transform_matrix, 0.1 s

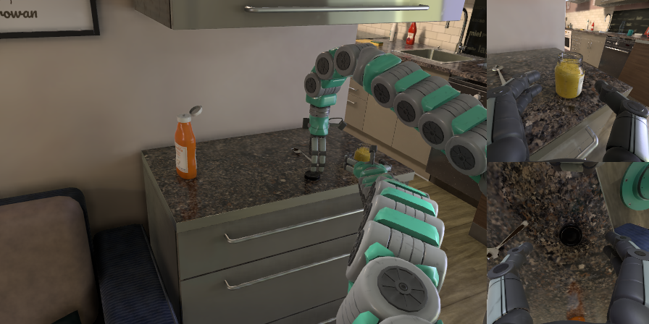R 683 -538 62, 0 0 -100, -63 78 0, 111, tips 0 -64 146, 12 64 147, -12 64 147. L 564 -648 56, 51 -85 -14, -86 -51 -1, 83, tips 0 51 145, 12 -50 147, -12 -49 147. Camera 143 466 589, 57 -69 -44, -76 -64 2
right matrix: -0.780 -0.626 -0.003 0.683 -0.626 0.780 -0.001 -0.538 0.003 0.001 -1.000 0.062; gripper: 0.111; thumb: 0.000 -0.064 0.146; index: 0.012 0.064 0.147; middle: -0.012 0.064 0.147
left matrix: 0.063 -0.859 0.509 0.564 -0.122 -0.513 -0.850 -0.648 0.991 -0.009 -0.137 0.056; gripper: 0.083; thumb: 0.000 0.051 0.145; index: 0.012 -0.050 0.147; middle: -0.012 -0.049 0.147

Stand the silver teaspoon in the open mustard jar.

right matrix: -0.831 -0.556 0.005 0.690 -0.556 0.831 -0.003 -0.548 -0.003 -0.005 -1.000 0.064; gripper: 0.096; thumb: 0.000 -0.057 0.146; index: 0.012 0.053 0.147; middle: -0.012 0.053 0.147
left matrix: 0.043 -0.853 0.519 0.569 -0.134 -0.520 -0.843 -0.633 0.990 -0.033 -0.137 0.059; gripper: 0.084; middle: -0.012 -0.050 0.147
